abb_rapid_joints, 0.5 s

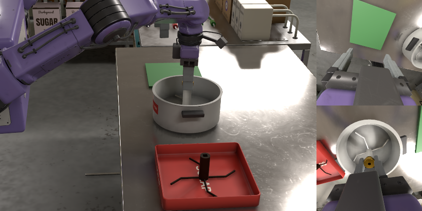R joints 121 -1 50 63 111 90 32, 571 2 1007, 0 0 -100, 23 97 0, 30. L joints 138 43 43 86 -25 -100 58, 547 295 1066, 0 0 -100, 0 -100 0, 94. Torso joints 730. Base. Camera 258 -1228 1616, 16 86 -48, 98 -17 2
T_ROB_R: MoveAbsJ [121.4,-1.0,50.0,62.9,111.4,89.6,32.2], vmax, fine, tool0;
T_ROB_R: g_MoveTo 30.1;
T_ROB_L: MoveAbsJ [137.6,42.5,42.9,86.4,-25.4,-100.0,58.3], vmax, fine, tool0;
T_ROB_L: g_MoveTo 94.0;
Set_torso [730.1];
Set_base [0.0,0.0,0.0];

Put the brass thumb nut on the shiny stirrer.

T_ROB_R: MoveAbsJ [124.3,-3.7,44.4,63.1,118.9,86.6,100.9], vmax, fine, tool0;
T_ROB_R: g_MoveTo 20.1;
T_ROB_L: MoveAbsJ [137.6,42.6,42.9,86.5,-25.5,-99.9,58.3], vmax, fine, tool0;
Set_base [-0.2,0.0,0.0];
